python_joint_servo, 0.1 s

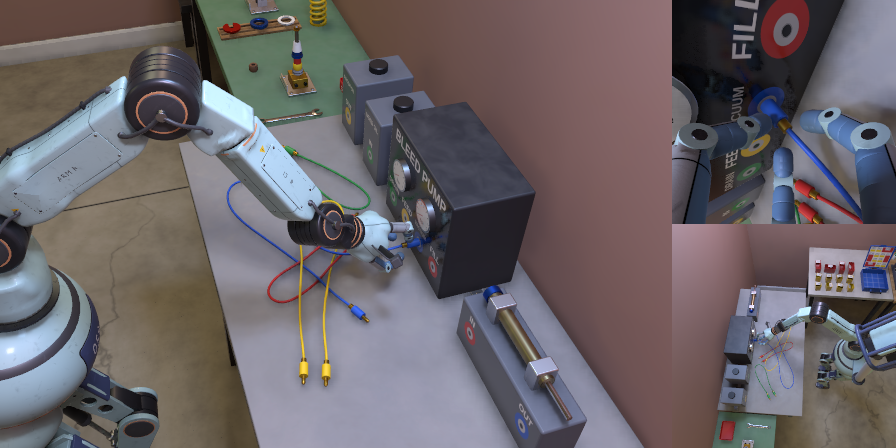R joints 3 40 101 -56 -27 -120, 662 57 916, 70 34 -63, -70 14 -70, 29, tips 0 -20 146, 21 12 147, -21 11 147. Torso joints 278. Base. Camera 363 -894 1931, 13 70 -70, 99 -17 1
arm.servo_j([0.053, 0.691, 1.769, -0.981, -0.472, -2.102])
arm.gripper.move(0.029)
arm.move_thumb(0.000, -0.020, 0.146)
arm.move_index(0.021, 0.012, 0.147)
arm.move_middle(-0.021, 0.011, 0.147)
torso.move(0.278)
base.move(0.000, 0.000, 0.000)

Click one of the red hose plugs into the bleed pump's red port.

arm.servo_j([0.064, 0.618, 1.838, -1.038, -0.479, -2.150])
arm.gripper.move(0.025)
arm.move_thumb(0.000, -0.021, 0.146)
arm.move_index(0.019, 0.010, 0.147)
arm.move_middle(-0.018, 0.010, 0.146)
